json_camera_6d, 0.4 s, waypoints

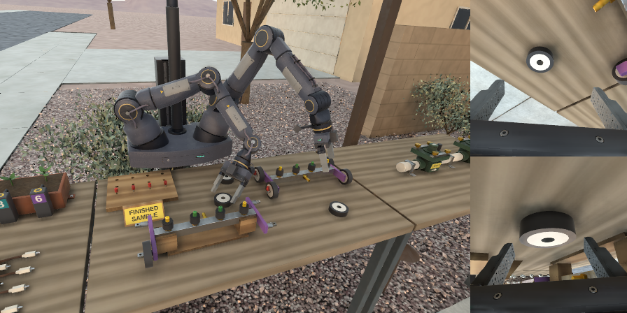R -44 145 1010, -49 86 -17, 78 34 -53, 88. L 344 18 981, 27 91 30, 45 -40 80, 110. Base. Camera 641, 6 -88 -47
{"right": {"position": [-0.044, 0.145, 1.010], "rotation": [0.397, 0.387, 0.832, 0.777, 0.341, -0.529], "gripper": 0.088}, "left": {"position": [0.344, 0.018, 0.981], "rotation": [-0.849, 0.084, 0.522, 0.452, -0.396, 0.799], "gripper": 0.110}, "base": [0.000, 0.000, 0.000]}

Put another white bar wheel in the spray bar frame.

{"right": {"position": [-0.044, 0.160, 1.018], "rotation": [0.397, 0.386, 0.832, 0.778, 0.339, -0.529], "gripper": 0.089}, "left": {"position": [0.344, 0.018, 0.981], "rotation": [-0.849, 0.084, 0.522, 0.452, -0.396, 0.799], "gripper": 0.110}, "base": [0.000, 0.000, 0.000]}
